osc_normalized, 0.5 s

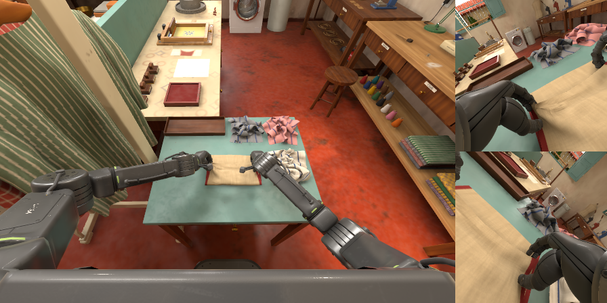R 537 -117 816, 4 -1 -100, 100 1 4, 36, tips 12 15 104, 20 63 105, 5 64 106, -9 34 56, -18 33 50. L 529 80 830, 1 -31 -95, -100 0 -1, 23, tips 13 -21 105, 20 -57 105, 5 -57 105, -8 -34 55, -18 -33 50. Base. Head 0 54. Camera 127 0 1500, 58 0 -82, 0 -100 0

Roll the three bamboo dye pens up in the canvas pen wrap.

[0.045, -0.010, 0.083, -0.001, -0.019, 0.000, 0.12, 0.000, 0.000, 0.000, 0.000, 0.000, 0.000, 0.000, 0.000, 0.000, 0.000, 0.000, 0.000, 0.000, 0.000, 0.000, 0.044, 0.006, 0.053, 0.079, 0.002, -0.007, 0.01, 0.002, 0.055, -0.001, 0.000, -0.053, 0.000, -0.003, -0.055, 0.001, 0.000, 0.000, 0.000, 0.000, 0.000, 0.000, 0.000, 0.000, 0.000, 0.000, 0.000]
